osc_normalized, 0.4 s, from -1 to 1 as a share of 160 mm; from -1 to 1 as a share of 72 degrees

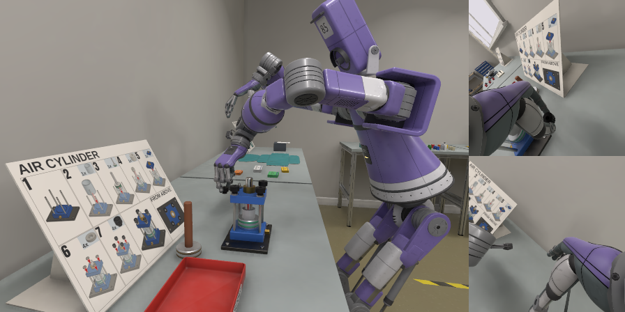R 496 -80 340, 0 0 -100, 100 0 0, 96, tips 15 -12 123, 21 106 124, 4 106 125, -13 107 122. L 555 155 110, 0 -1 -100, -59 -81 1, 9, tips 16 -31 124, 16 -65 125, 7 -44 63, -10 -43 56. Base. Camera 505 1025 350, 2 -99 -16, -100 -2 0

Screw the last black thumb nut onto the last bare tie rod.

[0.000, 0.000, 0.000, 0.000, 0.000, 0.000, -1.00, 0.000, 0.000, 0.000, 0.000, 0.000, 0.000, 0.000, 0.000, 0.000, 0.000, 0.000, 0.000, -0.191, 0.372, 0.328, 0.005, 0.001, 0.526, 1.00, 0.000, 0.000, 0.000, 0.000, 0.000, 0.000, 0.000, 0.000, 0.000, 0.000, 0.000, 0.000, 0.000, 0.000, 0.000]
